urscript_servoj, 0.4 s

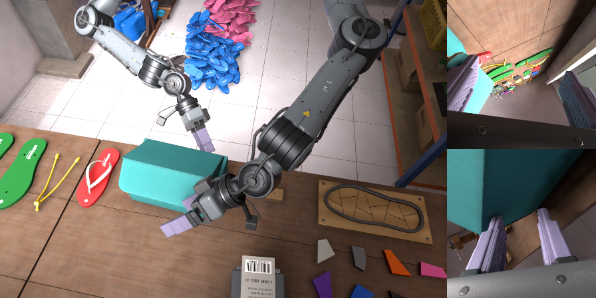R joints 42 28 -78 104 -13 -37 -31, 485 86 70, 53 62 -58, -38 -43 -82, 38. L joints 78 29 -85 53 -40 25 14, 738 124 183, 38 -70 -60, 83 -3 55, 93. Torso joints 404. Base. Camera 940 298 804, -53 -19 -83, -33 94 0
servoj([0.7289, 0.4919, -1.3539, 1.8154, -0.2320, -0.6479, -0.5436]) # right
rq_move(152) # right
servoj([1.3624, 0.5096, -1.4859, 0.9270, -0.6924, 0.4287, 0.2473]) # left
rq_move(3) # left
set_torso([0.404])
set_base([0.000, 0.000, 0.0000])

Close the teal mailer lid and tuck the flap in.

servoj([0.7289, 0.4899, -1.3524, 1.8114, -0.2299, -0.6520, -0.5412]) # right
rq_move(151) # right
servoj([1.4191, 0.4559, -1.6200, 0.8691, -0.6934, 0.5847, -0.0095]) # left
rq_move(1) # left
set_base([0.000, 0.000, -0.0001])
